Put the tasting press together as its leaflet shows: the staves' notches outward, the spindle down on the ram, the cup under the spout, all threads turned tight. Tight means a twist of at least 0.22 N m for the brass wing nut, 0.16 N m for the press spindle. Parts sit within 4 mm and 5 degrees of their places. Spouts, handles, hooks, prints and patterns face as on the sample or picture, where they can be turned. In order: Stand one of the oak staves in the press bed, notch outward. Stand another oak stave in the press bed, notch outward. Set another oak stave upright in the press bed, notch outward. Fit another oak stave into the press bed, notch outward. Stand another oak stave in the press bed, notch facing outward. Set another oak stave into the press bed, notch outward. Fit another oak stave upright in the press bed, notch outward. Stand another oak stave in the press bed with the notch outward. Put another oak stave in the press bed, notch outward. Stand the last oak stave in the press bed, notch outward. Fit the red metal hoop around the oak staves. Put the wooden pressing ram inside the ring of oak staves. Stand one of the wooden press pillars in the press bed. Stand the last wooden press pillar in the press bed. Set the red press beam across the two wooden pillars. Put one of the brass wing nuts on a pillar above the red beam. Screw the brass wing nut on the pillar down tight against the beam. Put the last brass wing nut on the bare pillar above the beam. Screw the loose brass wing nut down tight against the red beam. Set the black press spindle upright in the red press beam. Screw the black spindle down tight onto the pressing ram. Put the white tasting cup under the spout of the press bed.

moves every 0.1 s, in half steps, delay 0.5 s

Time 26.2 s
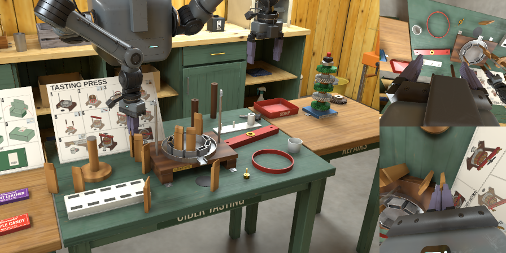C525 R448658576499600500423500564006e400541547 L564587573500600500408500460094e557513648

R536394495500480502500
R567414488500470502500
R598442482500464502500
R616470478500464500500e587486527
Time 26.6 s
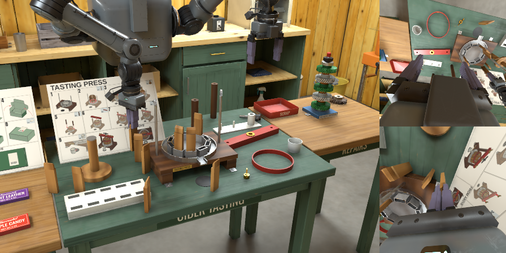C525 R448649576500600500423500564006e397536548 L564587573500600500408500460094e557513648

R616500478500466500500e597502523
R602520479500468498500e591518518
R569536486500476498500
R531542494500486498500
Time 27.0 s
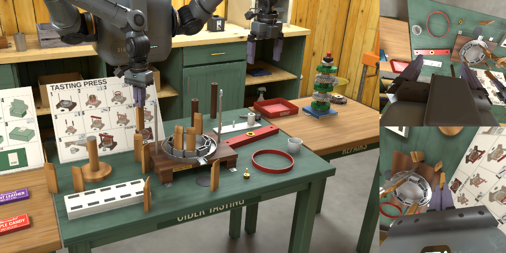C525 R458628574499600500413499549006e394522556 L564587573500600500408500460094e557513648

R507530496
hold
hold
R500500500
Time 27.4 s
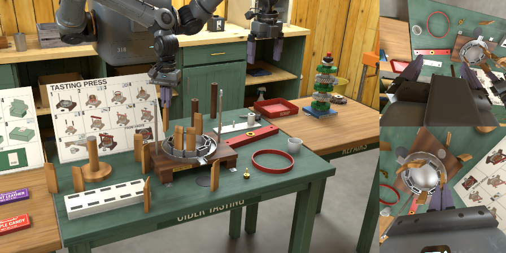C525 R482628569499600500403499526006e415522561 L564587573500600500408500460094e557513648

hold
hold
R500510500
R500522502500498500500
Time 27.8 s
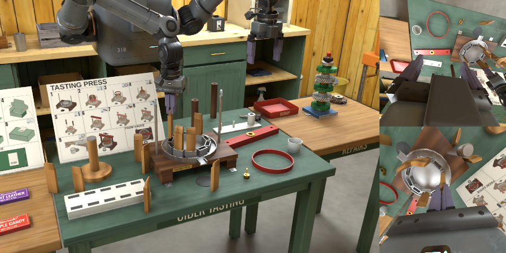C525 R484633569499600500402499522006e419526560 L564587573500600500408500460094e557513648

R500528502
R500528500
R500530500
R500530500
R500520500
R500506500
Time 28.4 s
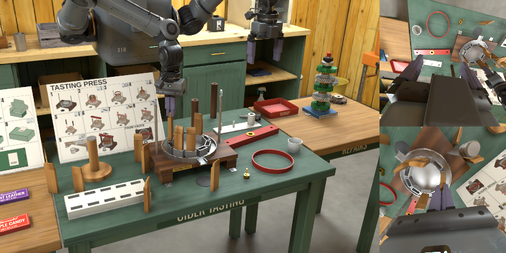C525 R484637569499600500402499521006e420527560 L564587573500600500408500460094e557513648

hold
hold
R500502500500500500515
hold
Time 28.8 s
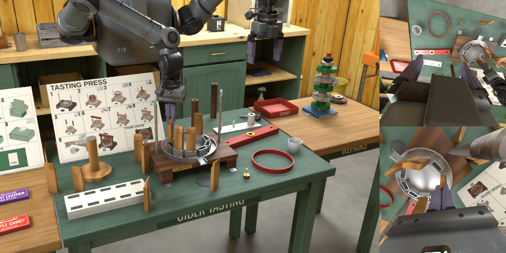C525 R484643569499600500402499521006e422532558 L564587573500600500408500460094e557513648

hold
hold
hold
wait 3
R500476500
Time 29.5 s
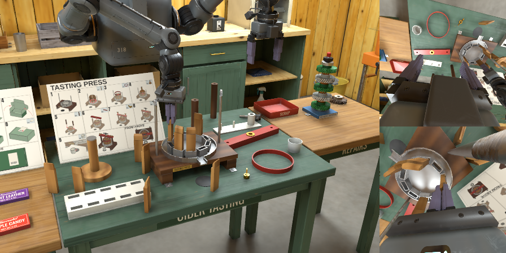C525 R484643569499600500402499521018e423532558 L564587573500600500408500460094e557513648

R496452501500504498509e480466510
R481448498500528498500
R460458496500554500500
R440474494500572500500
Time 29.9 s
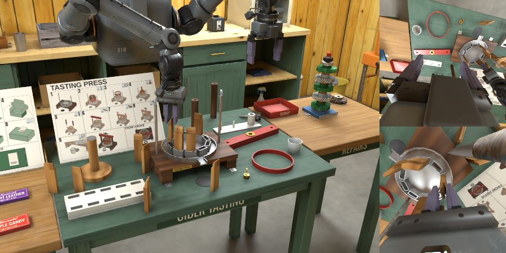C525 R484643569499600500402499521021e423532558 L564587573500600500408500460094e557513648

R425492493500582500500e427502474
R419508494500586500500e427512474
R421520494500586500500e431520473
R429536494502586500500e441532473
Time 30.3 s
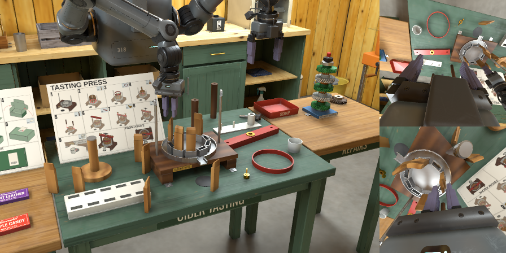C525 R482635569500600499405500530025e418527559 L564587573500600500408500460094e557513648

R442546494502582502500e458538476
R463546497500566502500e479536480
R482540500500550500500e495530487
R494524499500528500500e500518492
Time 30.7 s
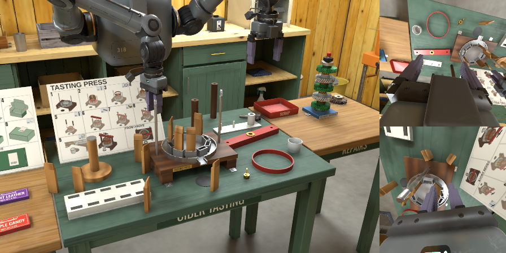C525 R467633567500600499438501578030e403528554 L564587573500600500408500460094e557513648

hold
hold
hold
hold
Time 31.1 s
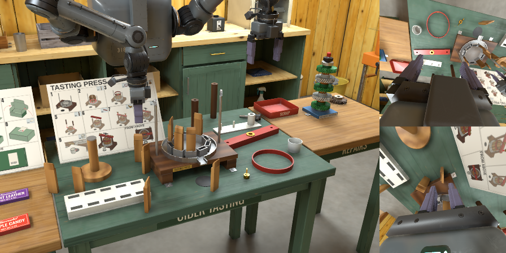C525 R454641567500600500492500600030e393535549 L564587573500600500408500460094e557513648

R500500500
R500506500
R500522500
R500540500
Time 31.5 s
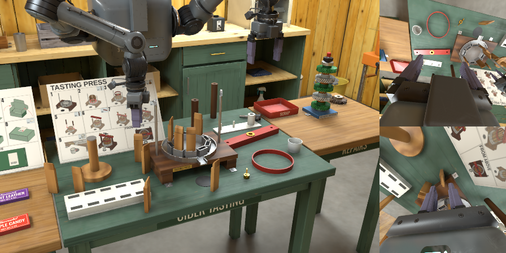C525 R454645566499600500504500600030e393537547 L564587573500600500408500460094e557513648

R498550502500498498500
R498548502
R500538500
R500528500
R500514500
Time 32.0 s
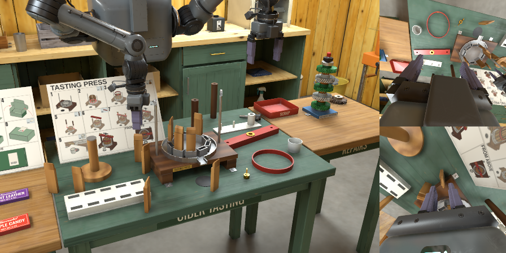C525 R454648566500600500504500600030e394539547 L564587573500600500408500460094e557513648

hold
R500500500
R500500500500500500470
hold
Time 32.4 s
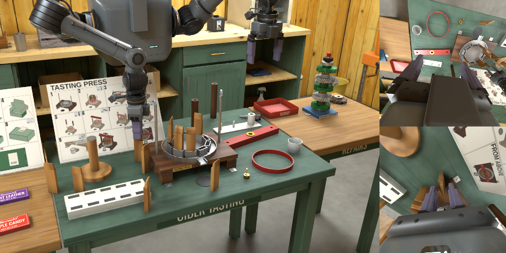C525 R453658567500600500503500600030e396547544 L564587573500600500408500460094e557513648

hold
hold
hold
hold
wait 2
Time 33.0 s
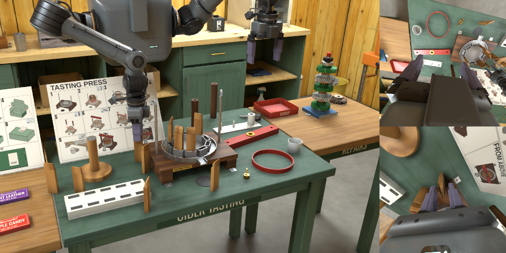C525 R453658567500600500503500600025e397547544 L564587573500600500408500460094e557513648

R500470500e493474507
R500440500e484452513
R500420498
R503416504500498500500
R524432519500490500500
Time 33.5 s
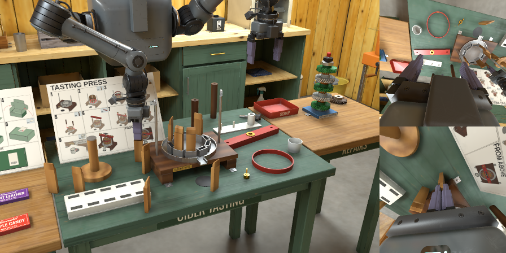C525 R453658567500600500503500600006e397547544 L564587573500600500408500460094e557513648

R548452537500482502500
R576464554500474502500e581472526
R596470562500468500500e599474535
R610474551500464498500e604482540
